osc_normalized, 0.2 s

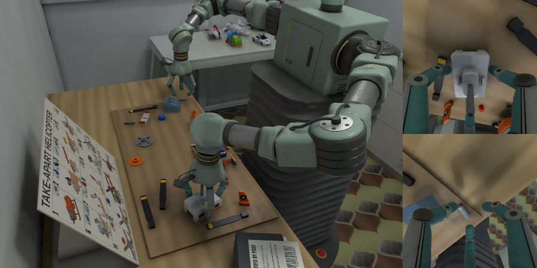R 360 -409 48, 0 0 -100, -98 -22 0, 54, tips 0 -35 147, 30 17 147, -30 17 147. L 497 209 41, 1 0 -100, 73 -68 0, 79, tips 0 48 147, 41 -24 147, -41 -24 146. Base. Camera 734 745 686, -31 -75 -58, -93 37 2

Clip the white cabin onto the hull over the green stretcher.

[-0.001, 0.002, -0.071, 0.001, 0.001, 0.014, 0.23, 0.000, 0.000, 0.000, 0.000, 0.000, 0.000, 0.000, 0.000, 0.000, 0.000, 0.000, 0.000, 0.000, 0.000, 0.000, -0.12, 0.000, 0.000, 0.000, 0.000, 0.000, 0.000, 0.000, 0.000, 0.000, 0.000, 0.000, 0.000]
